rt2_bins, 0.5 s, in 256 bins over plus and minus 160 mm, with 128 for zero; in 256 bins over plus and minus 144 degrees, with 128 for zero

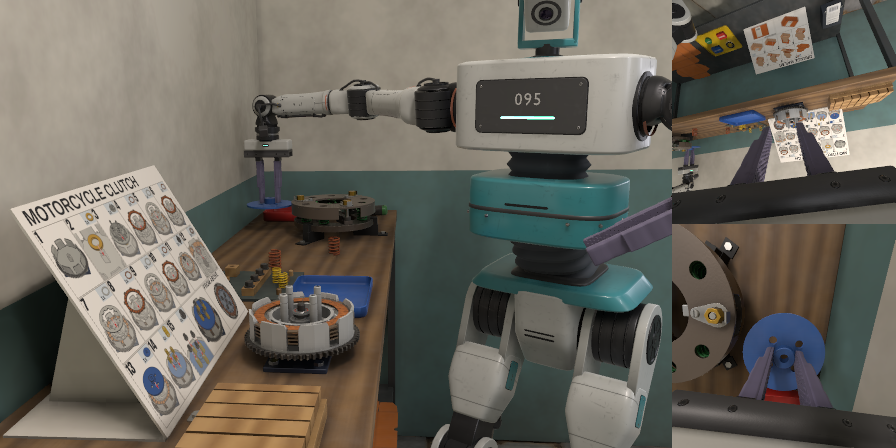R -12 -821 912, 0 0 -100, 50 -86 0, 33. L 415 215 997, 33 -80 -50, 92 38 0, 40. Base. Camera 1229 463 1196, -75 -63 -20, -64 77 -2

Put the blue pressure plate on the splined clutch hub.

0 129 128 172 128 128 128 254 128 128 128 128 128 128 175 128 128 128
